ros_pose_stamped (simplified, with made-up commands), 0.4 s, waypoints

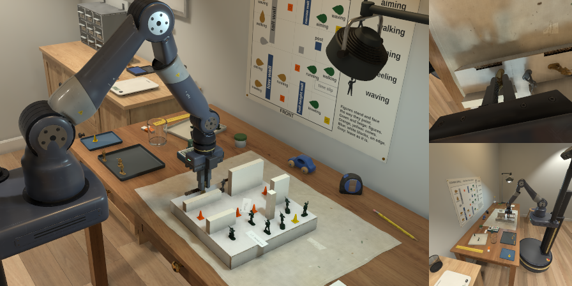R 493 -52 81, 0 0 -100, 100 4 0, 12. Base. Camera -243 -1059 861, 54 71 -45, 80 -60 2
pose: {position: {x: 0.4928, y: -0.0519, z: 0.0811}, orientation: {x: 0.691, y: 0.722, z: -0.003, w: 0.000}}
gripper: {position: 0.0121}
base: {forward: 0.0000, left: 0.0000, turn_left: 0.000}

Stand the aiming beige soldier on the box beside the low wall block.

pose: {position: {x: 0.4923, y: -0.0514, z: 0.0809}, orientation: {x: 0.691, y: 0.722, z: -0.004, w: 0.000}}
gripper: {position: 0.0271}
base: {forward: -0.0001, left: 0.0000, turn_left: 0.000}
